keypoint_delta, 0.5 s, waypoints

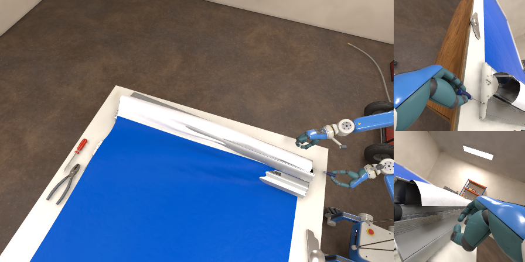R 535 1094 588, -54 81 -24, -84 -54 7, 2, tips 18 34 106, 18 60 108, 7 43 74. L 696 1136 463, -89 20 42, 19 -66 73, 8, tips 16 -36 124, 24 -60 125, 7 -57 125. Base. Camera 1161, 3 85 52, 100 -4 0

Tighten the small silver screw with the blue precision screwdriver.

R500500500t500499500i500500500m500500500 L503501509495516486493487490t501495499i499505499m500501500 B500500500
